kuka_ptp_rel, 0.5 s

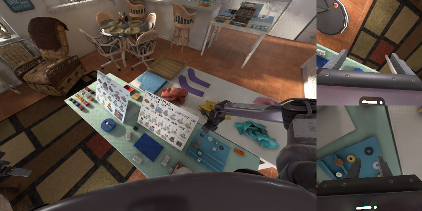R joints 67 57 -115 75 -44 -2 -97, 425 -405 82, 0 0 -100, 46 -89 0, 42. L joints 56 112 -68 112 -75 7 74, 276 533 357, 0 0 -100, 34 94 0, 110. Torso joints 928. Base. Camera 126 -11 851, 60 -9 -79, -15 -99 0

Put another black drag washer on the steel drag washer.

R: PTP_REL {A1 -3.09, A2 -2.57, A3 0.03, A4 -4.17, A5 2.67, A6 0.96, A7 0.47}
L: PTP_REL {A1 0.05, A2 0.28, A3 -0.13, A4 0.23, A5 0.17, A6 0.05, A7 -0.02}
